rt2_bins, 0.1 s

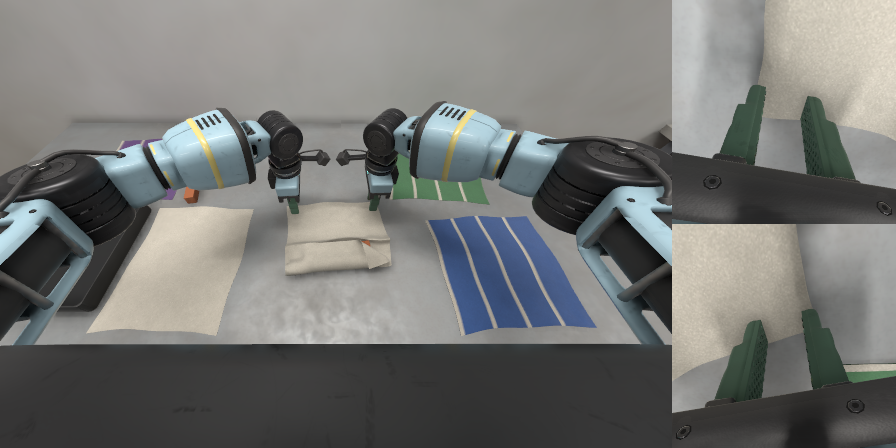R 593 -99 830, 1 0 -100, 100 4 1, 27. L 581 109 832, 0 0 -100, -100 -7 0, 28. Base. Head 0 55. Camera 181 0 1312, 57 0 -82, 0 -100 0

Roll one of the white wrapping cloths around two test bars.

0 129 129 126 128 128 125 192 128 128 126 128 128 129 190 128 128 128 128 128
